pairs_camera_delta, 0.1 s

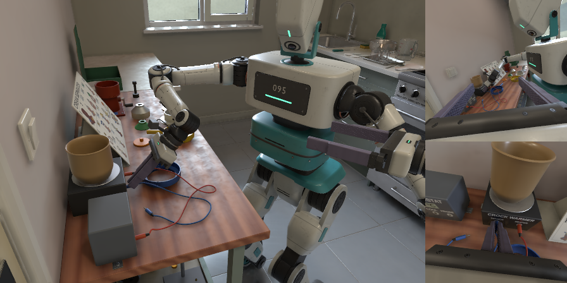R -250 129 937, -67 73 13, -34 -46 82, 8. L 248 -15 653, -77 -25 59, 64 -27 72, 128. Base. Camera 616, 1 -88 -48

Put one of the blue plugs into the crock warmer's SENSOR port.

R: position x=-19 y=-2 z=-5 rotation rx=-1.0 ry=-0.2 rz=+2.5 grip=-8 | L: position x=-1 y=+0 z=+0 rotation rx=+0.0 ry=+0.0 rz=-0.1 | base forward=+0 left=+0 turn_left=+0.0
